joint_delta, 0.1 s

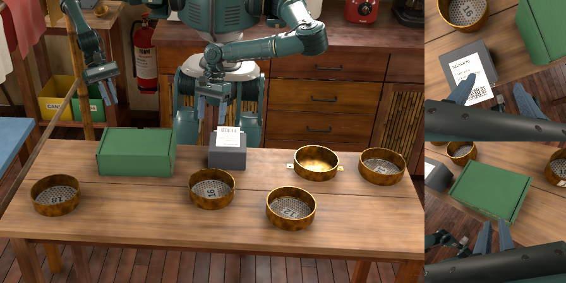R joints 53 90 -71 126 -92 39 -14, 398 -289 164, 42 44 -79, 72 -70 -1, 14. L joints 92 22 -109 121 -118 77 78, 382 40 130, 32 -1 -95, -43 -89 -14, 72. Torso joints 478. Base. Camera 1724 286 1010, -80 -14 -58, -18 98 1

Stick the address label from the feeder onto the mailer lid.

L536488435570416533436500
